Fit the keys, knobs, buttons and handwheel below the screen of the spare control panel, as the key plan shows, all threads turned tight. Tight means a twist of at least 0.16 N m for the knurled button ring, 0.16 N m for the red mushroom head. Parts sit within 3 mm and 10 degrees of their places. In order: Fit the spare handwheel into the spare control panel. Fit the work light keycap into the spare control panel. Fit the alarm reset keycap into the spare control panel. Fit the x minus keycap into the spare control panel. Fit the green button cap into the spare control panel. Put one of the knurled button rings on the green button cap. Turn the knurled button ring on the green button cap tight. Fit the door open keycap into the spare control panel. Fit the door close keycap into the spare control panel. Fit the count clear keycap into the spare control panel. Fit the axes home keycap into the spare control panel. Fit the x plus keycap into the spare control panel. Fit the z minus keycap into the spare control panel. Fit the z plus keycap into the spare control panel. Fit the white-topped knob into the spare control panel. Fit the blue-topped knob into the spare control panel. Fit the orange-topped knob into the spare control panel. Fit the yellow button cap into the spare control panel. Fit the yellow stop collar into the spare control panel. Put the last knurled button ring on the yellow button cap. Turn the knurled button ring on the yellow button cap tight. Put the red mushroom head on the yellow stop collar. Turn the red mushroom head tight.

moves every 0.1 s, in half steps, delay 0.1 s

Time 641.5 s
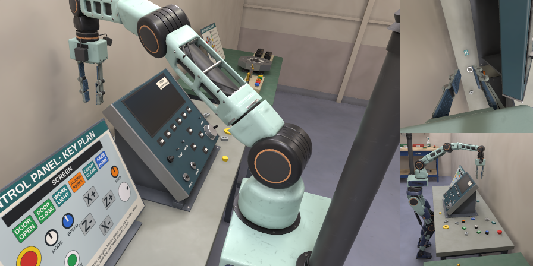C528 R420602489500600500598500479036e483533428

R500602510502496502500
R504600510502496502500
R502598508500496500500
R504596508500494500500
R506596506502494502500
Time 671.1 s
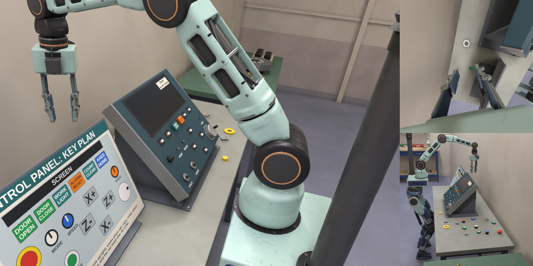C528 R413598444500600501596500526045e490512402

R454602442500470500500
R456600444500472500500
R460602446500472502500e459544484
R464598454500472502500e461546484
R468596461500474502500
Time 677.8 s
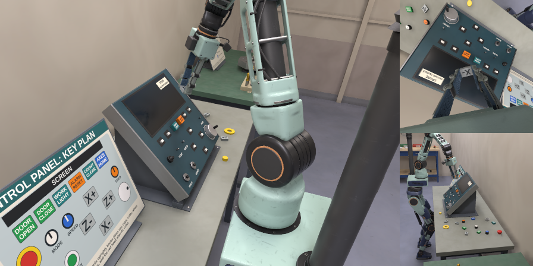C528 R498590505471595508541520411032e525497415

R586590512493538524500
R584594505491536526500
R578602497491536528500
R569604489491536530500e525536575
R559604482489534534500e531548583
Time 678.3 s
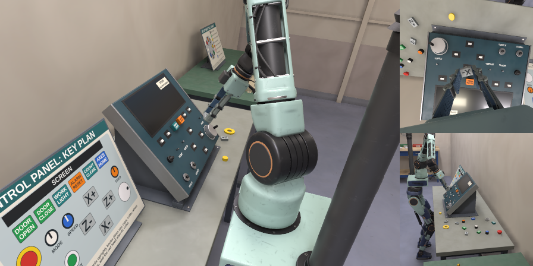C528 R520616506452587514502517401032e531501429

R547604480487534533500
R529590481487530533500
R507570484489524530500
R488552494493514520500
R476536503
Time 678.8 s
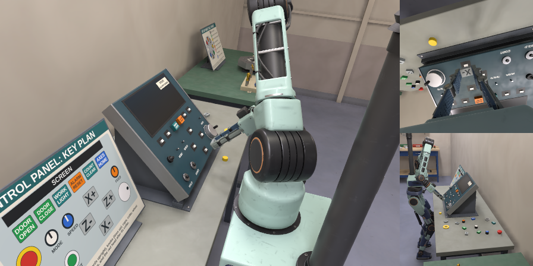C528 R529640502432571520473502404032e542517451

R480520505
hold
hold
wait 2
R500502502500502500500
R500504504
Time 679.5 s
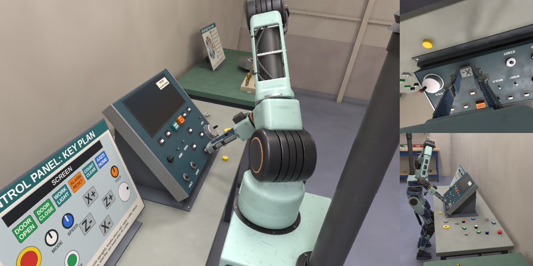C528 R525644503432570520472501404032e542520454

R498506504
R494508504
R492508502
R492508502
R492508502
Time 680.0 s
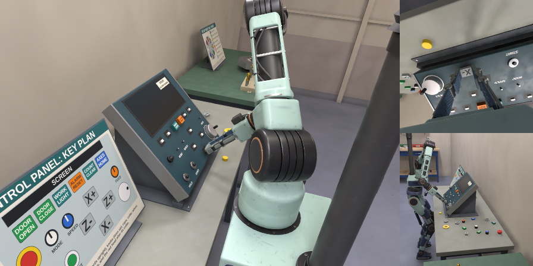C528 R524645504432570521472501404032e541522455

R492508504
R492508502
R492508502
R492508502
R490512504
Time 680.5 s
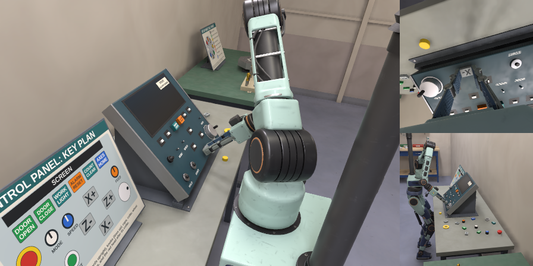C528 R523647504432570521472501404032e540523456

R486514505
R498502502
hold
hold
hold
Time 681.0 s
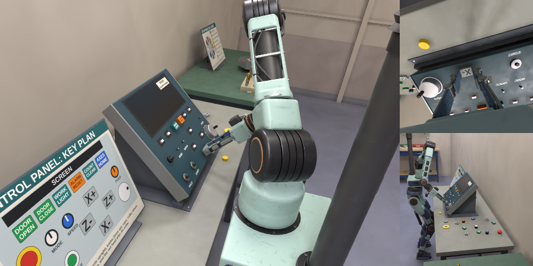C528 R522647504431570520472501404032e541523456

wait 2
R498500500
R500498500
R504496500
R504494498
hold
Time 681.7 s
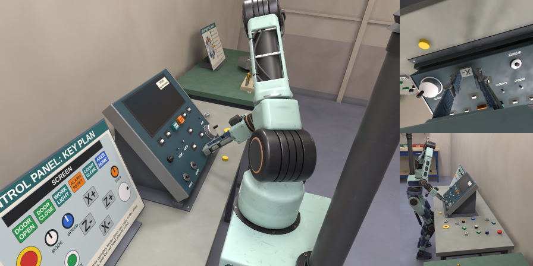C528 R522647504432570520472501404032e541523456

hold
R500498498500500500500
hold
hold
hold
R500500500
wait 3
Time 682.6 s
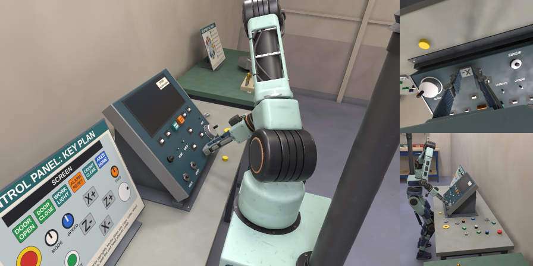C528 R522647504432570520472501404032e540523456

R500500500500500500510
hold
hold
hold
R504496498
R516482495500502500500
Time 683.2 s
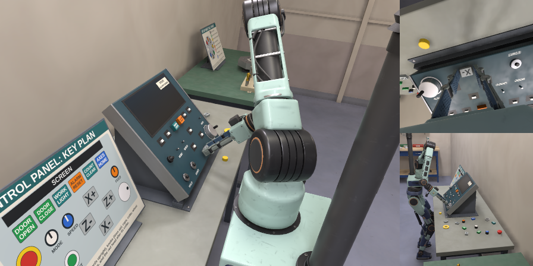C528 R522647504432570520472501404042e541523456

R526466493500500498495
R514452497504492492500
R492440502507482484500
R466420507509478480500
R448402510509476480500
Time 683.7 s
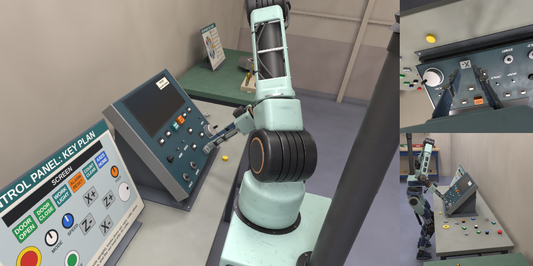C528 R525637503435574519478505403037e539515449

R440396508507474480500
R436396507507474480500
R432398503509474482500
R428396499509472482500
R426400495507472482500
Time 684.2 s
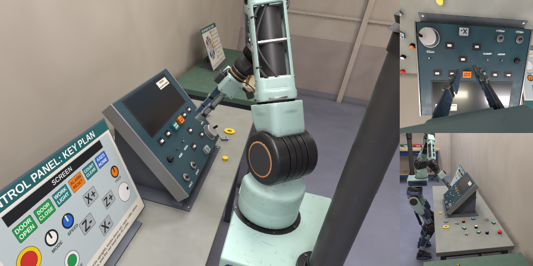C528 R509609505446584511503515401037e532501427

R424406491505472482500
R420410487505470484500
R415412480505466484500
R411420472505464482500
R405430466505464482500
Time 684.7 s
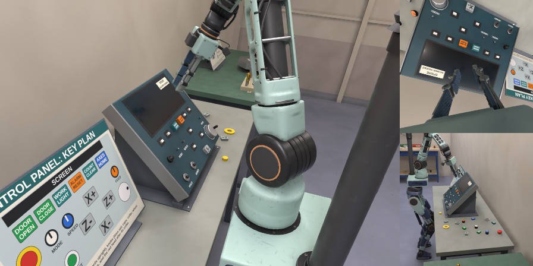C528 R488583501460591503534518407037e528497415

R398440460503462484500
R396452454501460486500
R392468448501458486500
R390482441501456486500
R393500436498458488500
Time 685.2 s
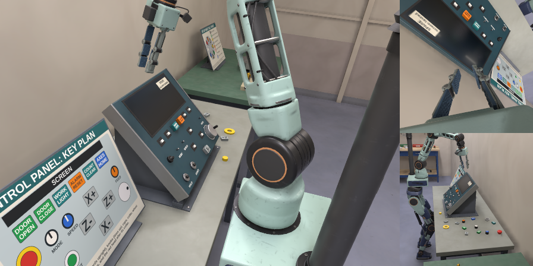C528 R458567488477597493570512429037e513501416

R397516434498458490500
R401532430496460490500
R407544430496462492500
R413558430496462494500
R421568429496462494500
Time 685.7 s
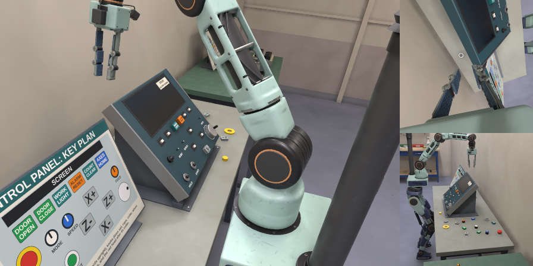C528 R434573471490599486590503457037e500509417

R433578431496464496500
R441586432494466498500
R453590436494468498500
R461596436496470498500
R471604437496470500500
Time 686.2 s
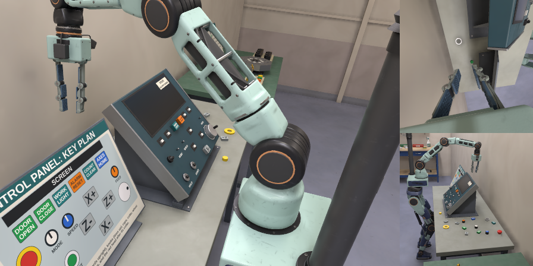C528 R415597451502598480600496492037e484522414

R482608439496470500500
R496608444494472500500
R504608446494472502500
R516610449496472504500
R526606455496474504500
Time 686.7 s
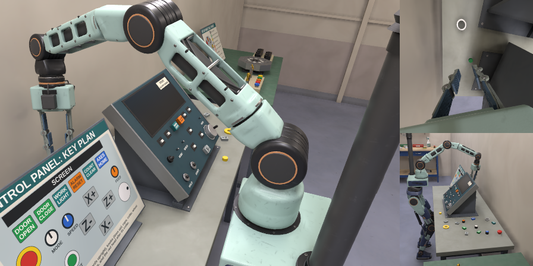C528 R412627435508597477598497520037e478528411

R532598461496474504500
R531590467496476504500e488514494
R523570475498484502500
R511550486
R504526494
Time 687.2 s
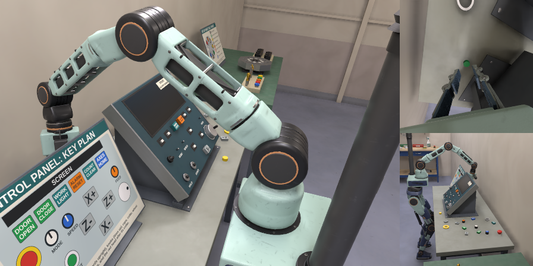C528 R419650426511596476592500539037e476531410

hold
R500498500500500502500
hold
hold
hold
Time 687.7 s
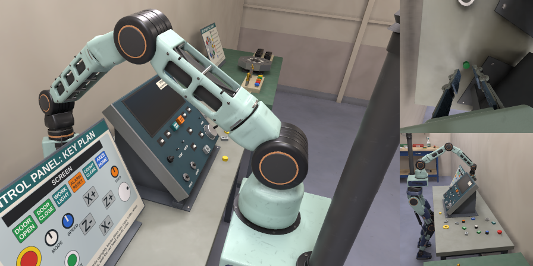C528 R420653425510597476592500539037e475532410

R500508498
R500518496
R502530494
R502534494
R504532492
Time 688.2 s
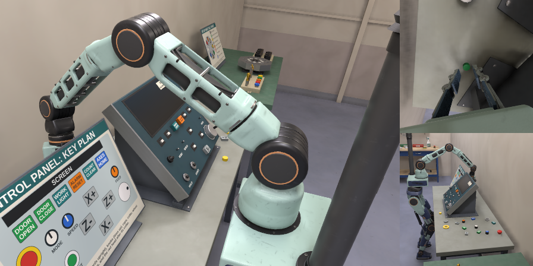C528 R420658424510597476592500539037e473535411

R504528492
R502520496
R500512498500500500477
hold
hold
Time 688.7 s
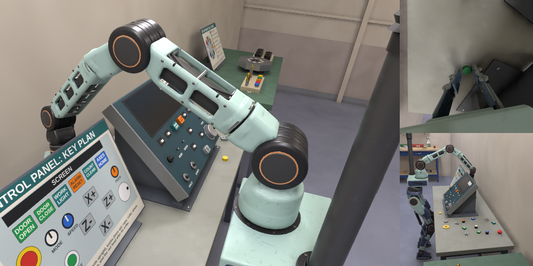C528 R421663423510597476592500539024e472537411

hold
hold
hold
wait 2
R498478506500502498500
R491454514500504498500
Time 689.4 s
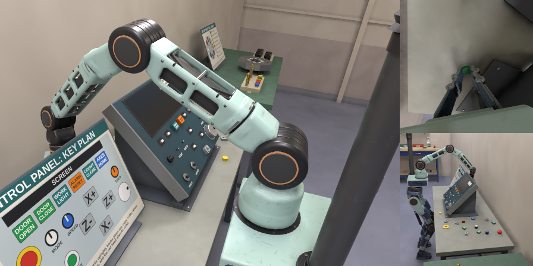C528 R421663423510597476592500539022e472537411

R477424525502512500500
R464406537504518500500
R460392542502522500500
R466388547502522500500
R476384549504522502500
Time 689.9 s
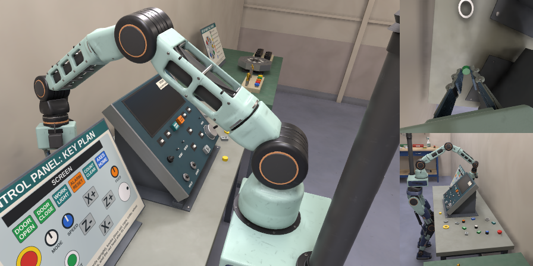C528 R414642431507597477596499527022e476531411

R486384549504522502500
R496382554502522504500
R506386554502522504500
R518388557502524506500
R528390559504524508500
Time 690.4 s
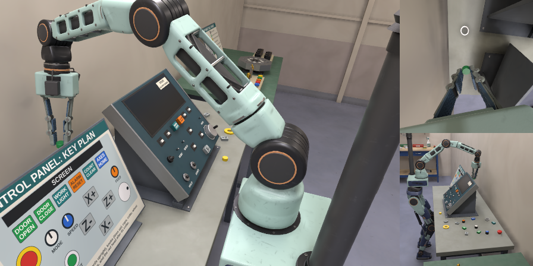C528 R411610445500598479600502507022e483523413

R537394564502524508500
R547400566502526508500
R557410568502528510500
R567420569502528512500
R577432571500528512500
